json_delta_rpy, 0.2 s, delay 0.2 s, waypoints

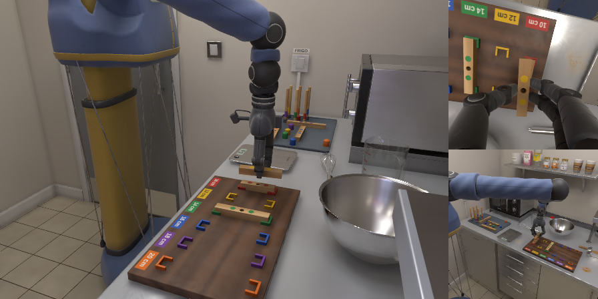R 679 -532 101, 0 3 -100, -3 100 3, 17, tips 0 -20 176, 15 20 178, -15 19 178. Base. Camera 809 -1371 498, -25 89 -38, 96 27 0

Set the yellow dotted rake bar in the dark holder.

{"arm": {"position": {"x": -16.3, "y": -62.7, "z": -30.7}, "rotation": {"roll": -0.4, "pitch": -0.2, "yaw": -4.8}, "grip": 0.02, "thumb": {"thumb_x": 0.0, "thumb_y": 9.2, "thumb_z": -3.3}, "index": {"index_x": 0.0, "index_y": -7.9, "index_z": -2.7}, "middle": {"middle_x": 0.0, "middle_y": -8.8, "middle_z": -2.8}}, "base": {"forward": 0.0, "left": 0.6, "turn_left": 0.0}}
